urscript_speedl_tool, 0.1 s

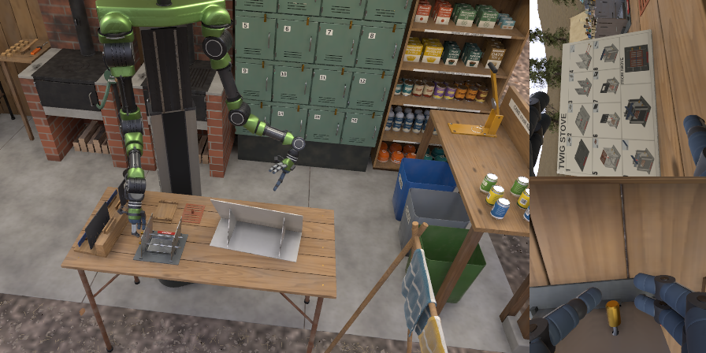R -530 1509 1390, 2 100 0, 11 0 99, 31, tips 0 -24 145, 12 24 146, -12 23 146. L 110 1406 1678, -60 24 -76, 15 97 19, 126, tips 0 75 145, 12 -74 147, -12 -74 147. Base. Camera 1565, 3 64 77, 100 -4 0

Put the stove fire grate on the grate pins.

speedl(in_tool([-0.035, 0.021, 0.002, 0.00, 0.00, 0.00]), a=5) # right
rq_move(191) # right
set_thumb([0.000, 0.000, 0.000]) # right
set_index([0.000, 0.000, 0.000]) # right
set_middle([0.000, 0.000, 0.000]) # right
speedl(in_tool([0.000, 0.000, 0.000, 0.00, 0.00, 0.00]), a=5) # left
rq_move(0) # left
set_thumb([0.000, 0.000, 0.000]) # left
set_index([0.000, 0.000, 0.000]) # left
set_middle([0.000, 0.000, 0.000]) # left
set_base([0.000, 0.000, 0.00])
